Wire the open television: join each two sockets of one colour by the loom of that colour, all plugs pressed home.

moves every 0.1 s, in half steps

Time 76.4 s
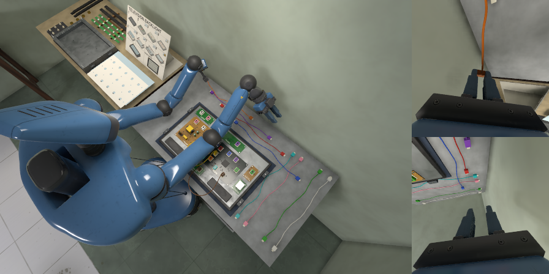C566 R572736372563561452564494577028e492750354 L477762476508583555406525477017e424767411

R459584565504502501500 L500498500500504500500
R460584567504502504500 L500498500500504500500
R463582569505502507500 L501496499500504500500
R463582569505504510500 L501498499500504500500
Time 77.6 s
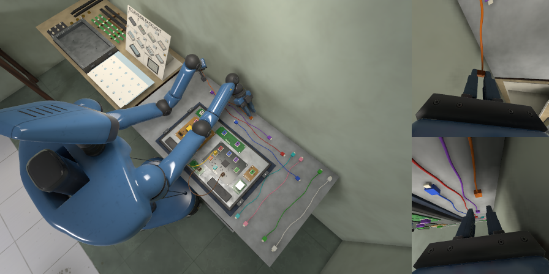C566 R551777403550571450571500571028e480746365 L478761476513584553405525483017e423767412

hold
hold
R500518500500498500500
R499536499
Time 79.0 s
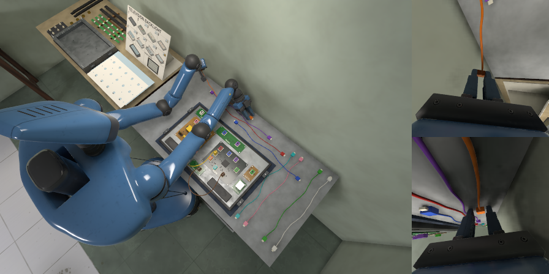C566 R551788403551571451569500572028e479751364 L478761476513584553405525483017e423767412

hold
hold
hold
hold
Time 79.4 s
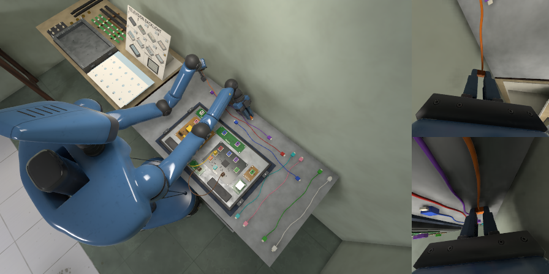C566 R551788403551570451570500572017e479751364 L478761476513584553405525483017e423767412

hold
hold
R497484503 L492496512498500493500
R493462507501498499500 L480492525495500487500
R480442522504494493500 L471486531494502483500
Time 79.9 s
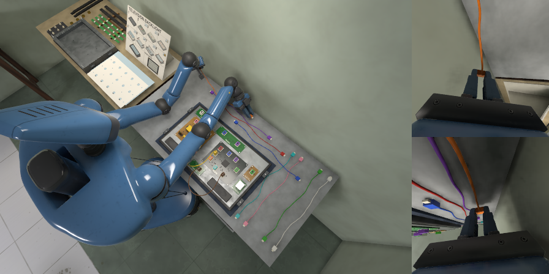C566 R550782404552571452569499573017e478751364 L475760480518584551406531483017e421767414

R463432534507490490500 L470482529494502483500
R449424537508486486500 L470482529494502483500
R442422536511486483500 L471482528494504483500
R441424541509486484500 L473486527492506482500
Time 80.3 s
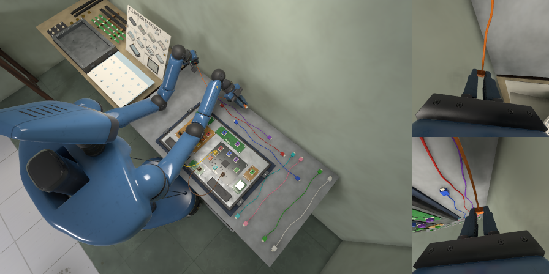C566 R540768411563568462561487578017e470756366 L469757486529583547410540483017e415768421

R442424542509486487500 L475490524491506483500
R451430539508488488500 L478492521491504486500
R460442531505490491500 L482492516494504489500
R470456524503492494500 L486494509494502492500
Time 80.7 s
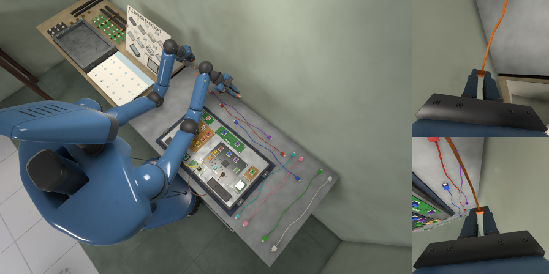C566 R528752421572564473551477583017e463754371 L464755491540582540415550484017e409768427

R478470515501494496500 L490498505497502494500
R488484508 L494498503
R497494503501500499500 L499500501499500499500
hold
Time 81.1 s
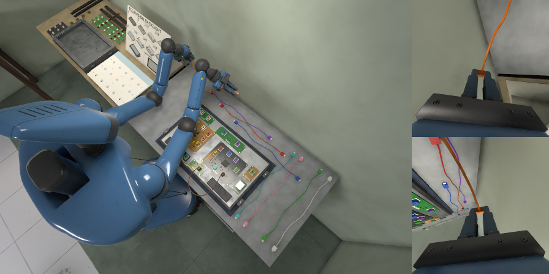C566 R526749422574562474549476584017e461752372 L463755491542582539416551483017e407768428

hold
hold
L500498500
R499494499 L500492500
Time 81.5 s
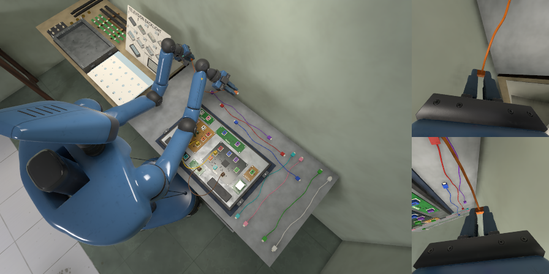C566 R526749422574562474549476584017e461752372 L463754491542582539416551483017e407768428

R499486499e500488500 L499484499e500486500
R500476500e500476500 L499476499e500476500
R501468499e500468500 L499468499e500468497
R500460497e500462500 L500462497e501462499
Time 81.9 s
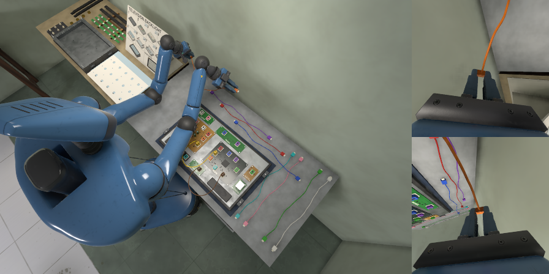C566 R526743422574562474549476584017e461748372 L463748491542582539416551483017e407763429

R499452499e500456500 L501454499e501456501
R500446500e500452503 L500446500e503450503
R500452500e501454501 L500452500e501454501
R499458499e500458500 L499456499e500458500
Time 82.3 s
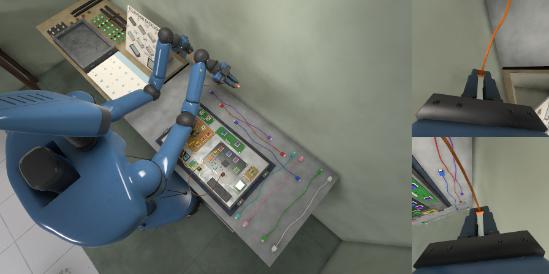C566 R526733422574562474549476584017e461737372 L463739491542582539416551483017e407752429

R499460499e500460500 L499458499e500460500
R500458500e500460500 L500456500e500458500
R500458500e500458500 L500458500e500458500
R500456500e500458500 L500456500e500458500
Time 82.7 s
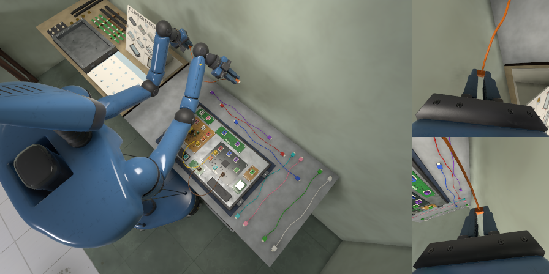C566 R526724422574562474549476584017e461728372 L463729491542582539416551483017e407743429

R499458499e500460500 L500458500e500460500
R499462499e500462500 L500462500e500462500
R500462500e500462500 L499462499e499464499
R500462500e500462500 L499462499e499464499
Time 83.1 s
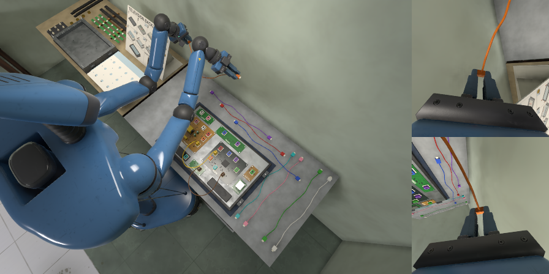C566 R526715422574562474549476584017e461719372 L463721491542582539416551483017e407734429

R500458500e500460500 L500458500e500460500
R499460499e500462500 L500460500e500460500
R499462499e500462500 L499462499e500462500
R500460500e500462500 L499460499e500462500
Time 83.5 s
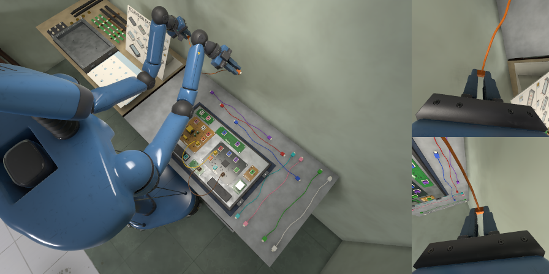C566 R526707422574562474549476584017e461711372 L463712491542582539416551483017e407726429

R500460500e500462500 L500460500e500462500
R501464499e500464500 L500464500e501462499
R501464499e500464500 L501462499e500462497
R499458499e500460500 L501458499e501460499
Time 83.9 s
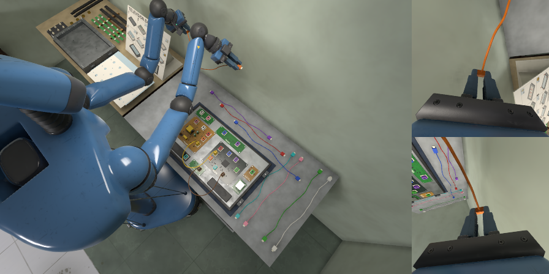C566 R526698422574562474549476584017e461702372 L463704491542582539416551483017e407717429

R499458499e500460500 L499458499e500460500
R499460499e500462500 L499462499e500462500
R500462500e500462500 L499460499e500462500
R500462500e500462500 L500462500e500462500
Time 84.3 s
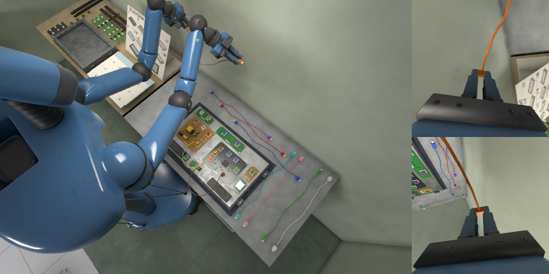C566 R526688422574562474549476584017e461694372 L463694491542582539416551483017e407709429

R500462500e500462500 L500462500e500462500
R499464499e500464500 L500464500e499464499
R499472499e500468497 L499470499e498468496
R500480500e500478497 L499480499e498478496
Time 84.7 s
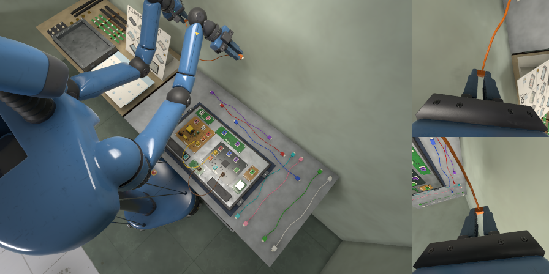C566 R526682422574562474549476583017e461686372 L463687491542582539416551483017e407701429

R500490500
hold
hold
hold
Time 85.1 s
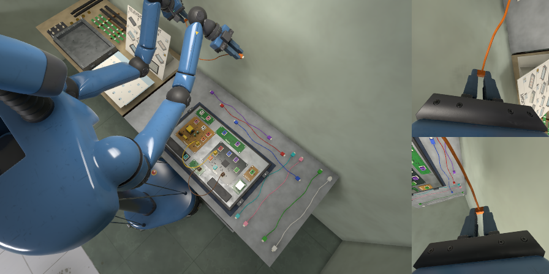C566 R526681422574562474549476584017e461685372 L463687491542582539416551483017e407700428

hold
hold
B499498500
B494491500
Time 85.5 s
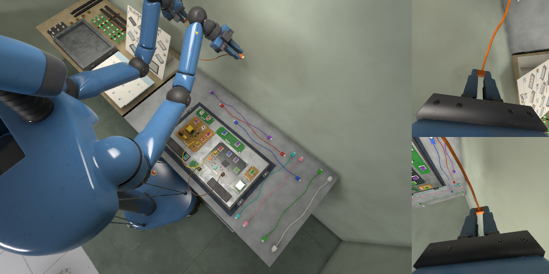C566 R526681422574562474549476584017e461685372 L463687491542582539416551483017e407700428

B488482500
B482472500
B478465500
B475460500
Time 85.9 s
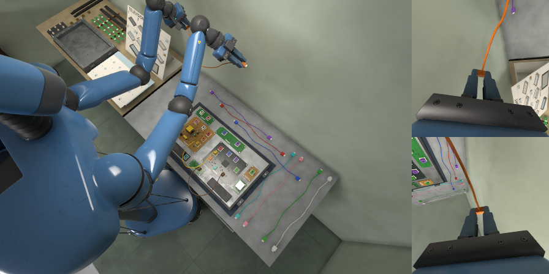C566 R530681407574562474549476584017e464684359 L467687476542582539416551483017e410700416

B472457500
B471455500
B472455500
B474458500
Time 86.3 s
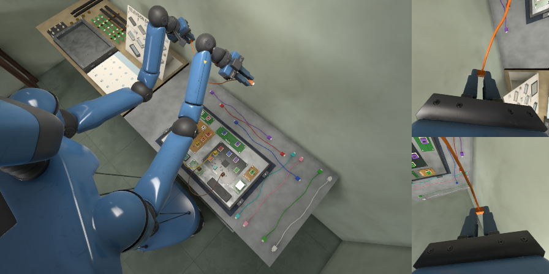C566 R535681384574562474549476584017e469685336 L472686453542582539416551483017e415700393

B476462500
B479467500
B484474500
B489483500
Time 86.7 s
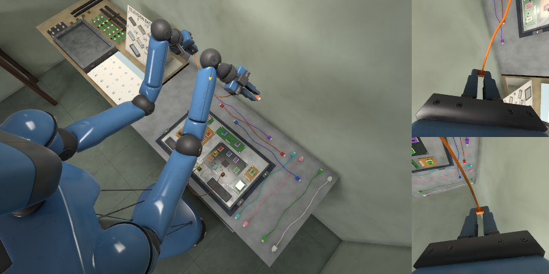C566 R539681367574563475549475583017e473685319 L476686436542582539416551483017e419700375

B495492500
hold
hold
hold
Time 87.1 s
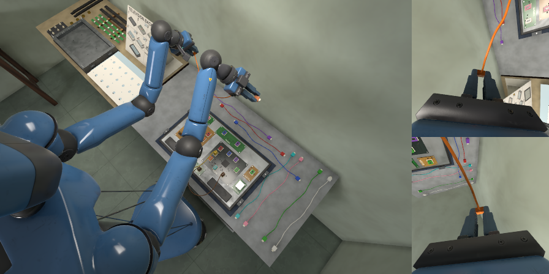C566 R539681367574562474549476584017e473685317 L476686436542582539416551483017e419700373

hold
L501494493
hold
hold
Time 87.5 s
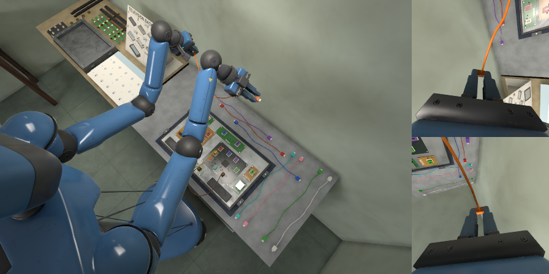C566 R539681366574562474549476583017e473685317 L476686435542582539416551483017e419700373

hold
hold
hold
hold
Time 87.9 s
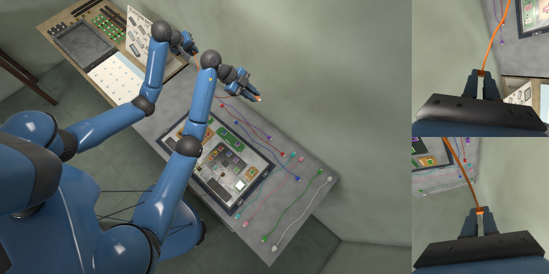C566 R539681367574562474549476584017e473685317 L476686436542582539416551483017e419700373

R500502497501500501500 L498500496
R503518494509496505500 L498512490496500496500
R505540488516494509500 L497530483491500492500
R506560481525490515500 L493546472487500491500
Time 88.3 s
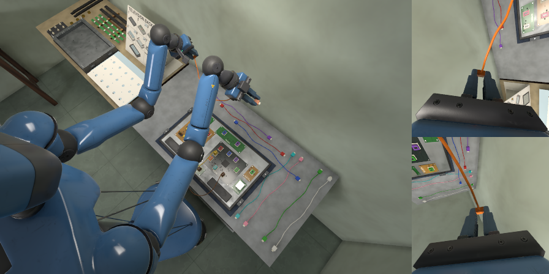C566 R539687365571568483548471583017e474690314 L475691433545582535418554481017e418703372

R506576476532488521500 L490558464481500488500
R502586466536486525500 L487566455478500485500
R497588459538484530500 L484570447477500487500
R490584452537484531500 L481570441474500487500
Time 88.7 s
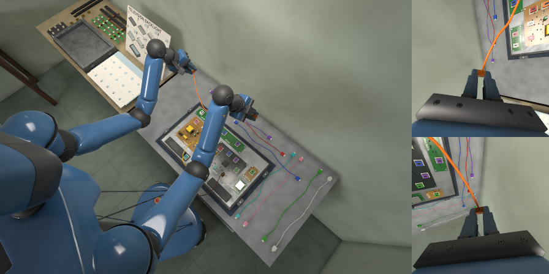C566 R539706358557582511546458578017e478709301 L472706423553582522423557471017e410715367

R482580448537484534500 L479568440473500488500
R472576444535484535500 L481568436471500490500
R462572441533484536500 L483566433471500490500
R450568440530484538500 L484564428471500490500
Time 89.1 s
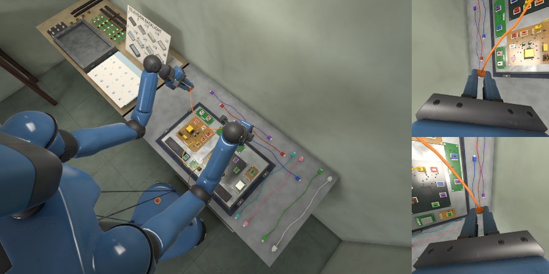C566 R532723345531587539549450572017e480727281 L468721409560580504428556459017e401727358

R437564439527486541500 L490564423470500491500
R426560442526486540500 L495562420470500491500
R417558448526486540500 L502558418470502491500
R411556455523488540500 L507558416470502491500
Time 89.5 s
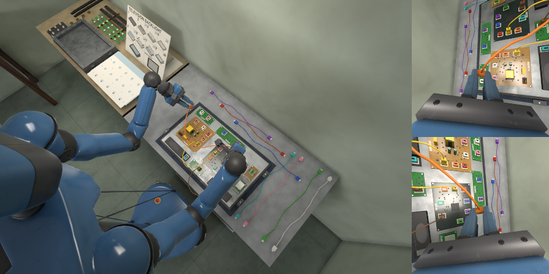C566 R518734334504583556555451567017e472739260 L467733393565576489431551448017e394736347

R408558464519488542500 L509562416470500494500
R409564478514488543500 L517570420467498497500
R416570493510490545500 L523576426465498503500
R437580515499496545500 L530582444464498510500
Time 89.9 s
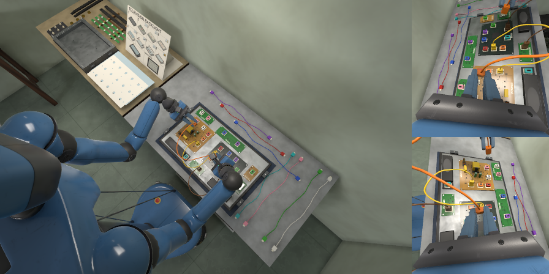C566 R496751330471571565566465567017e460745247 L471751373565569469432534435017e388742335

R459582533488498543500 L538584462462498517500
R479568538480498536500 L537570480467500524500
R491550533476500526500 L532550492474500525500
R497534521478500518500 L523530496481500521500
